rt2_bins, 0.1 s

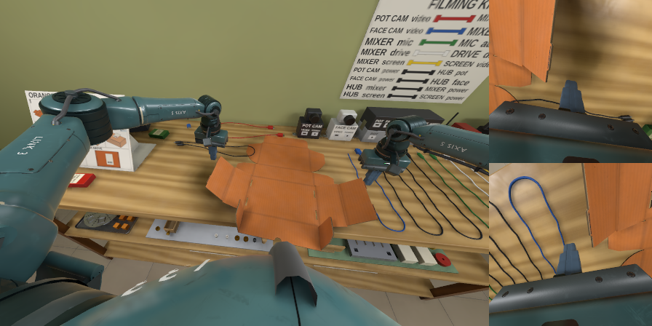R 557 -327 67, -1 -5 -100, 0 100 -5, 0. L 563 245 68, -2 6 -100, 0 100 6, 0. Base. Head 12 44. Camera 109 17 508, 70 15 -70, 21 -98 0

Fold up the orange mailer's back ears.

0 132 141 124 128 128 128 255 132 113 123 128 128 128 255 128 128 128 128 128
